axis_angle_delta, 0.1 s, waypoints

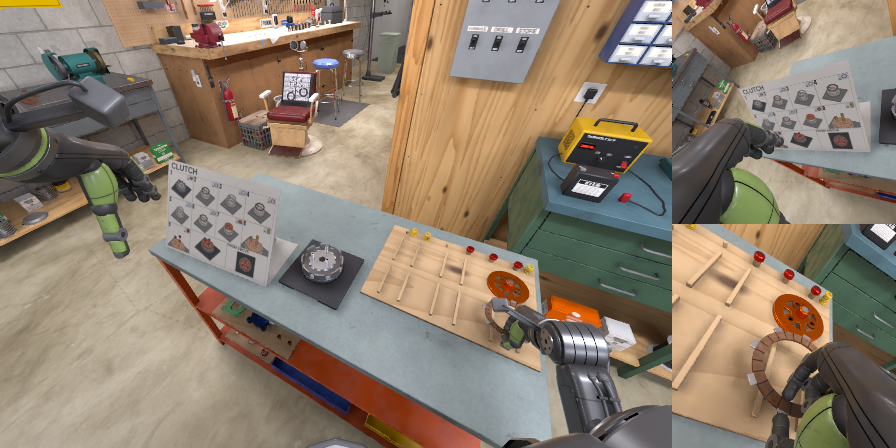R 273 -472 53, 6 10 -99, 65 -76 -4, 7, tips 18 31 107, 18 61 109, 7 45 63, -10 42 57, -22 41 51. L 424 193 427, 0 0 -100, -100 0 0, 96, tips 15 12 123, 21 -106 124, 4 -106 125, -13 -107 122, -28 -104 102. Base. Camera 102 -19 657, 72 -16 -67, -22 -97 0

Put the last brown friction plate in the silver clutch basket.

right position: 0.1 0.0 2.9; rotation: -0.13 -0.22 0.97 0.3; gripper: 0.0; thumb: 0.0 0.6 -0.2; index: 0.1 -0.8 -0.4; middle: 0.0 0.0 0.0; ring: 0.0 0.0 0.0; little: 0.0 0.0 0.0
left position: 0.0 0.0 0.0; rotation: 0.86 -0.51 0.05 0.3
base: 0.0 0.0 0.0
